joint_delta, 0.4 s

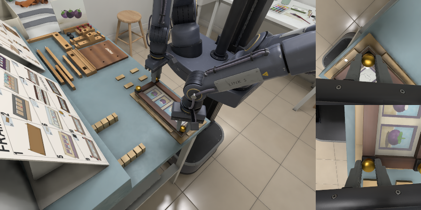R joints -40 38 -23 137 -18 15 119, 285 -118 59, 0 0 -100, 99 14 0, 23. L joints 21 43 34 119 -64 48 -77, 392 158 60, 0 0 -100, 67 -74 0, 24. Torso joints 538. Base. Camera 742 344 634, -47 -44 -77, -74 67 7

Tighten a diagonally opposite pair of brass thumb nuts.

R428527417500739490772510 L555527570504454542024515 B500500500
